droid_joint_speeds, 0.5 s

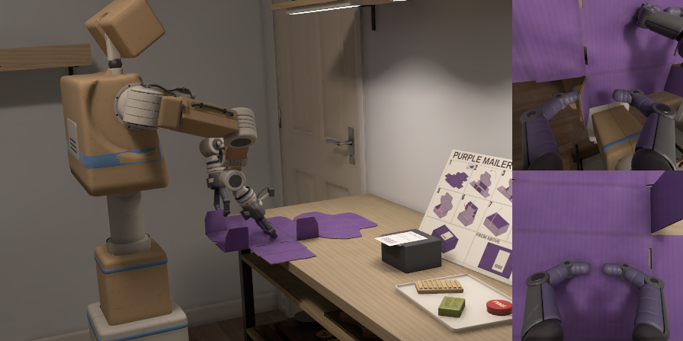R joints 76 -10 -120 71 -57 -35 -94, 444 -35 839, 50 -2 -86, -5 -100 -1, 15, tips 0 -18 125, 0 14 125. L joints 81 24 -107 104 -55 -9 -107, 333 103 889, -1 -30 -95, -5 -95 30, 42, tips 0 29 130, 0 -29 131. Torso joints 586. Base. Camera -341 -1933 1458, 36 91 -19, 93 -37 -6

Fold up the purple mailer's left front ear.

[0.00, 0.00, 0.00, 0.00, 0.00, 0.00, 0.00, 0.81, 0.000, -0.014, 0.007, 0.000, 0.015, 0.009, -0.23, -0.13, 0.01, -0.23, 0.30, -0.02, -0.19, 0.68, 0.000, 0.000, 0.000, 0.000, 0.000, 0.000, 0.000, 0.000, 0.000, 0.000]
